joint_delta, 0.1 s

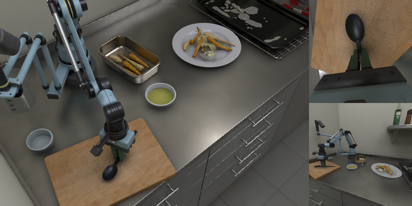R joints 58 40 128 -1 89 -129, 238 -397 36, -1 -3 -100, -94 34 0, 11. Camera 404 -938 942, -6 65 -76, 100 8 -1

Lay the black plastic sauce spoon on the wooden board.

R499500500500500506514
